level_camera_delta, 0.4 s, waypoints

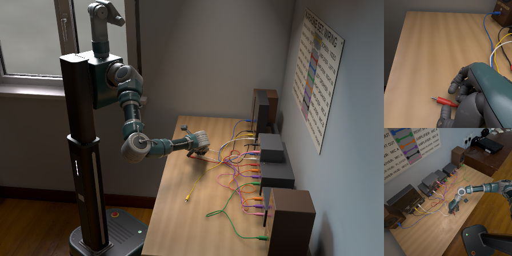R 19 960 1563, -42 87 26, 52 0 85, 11, tips 17 29 106, 18 66 108, 7 44 74, -10 40 66, -21 39 59. Base. Camera 1767, 1 46 89, 100 -2 0

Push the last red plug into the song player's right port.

R502528506500499500499t500500499i500500500m500500499r500500500l500501499 B500500500
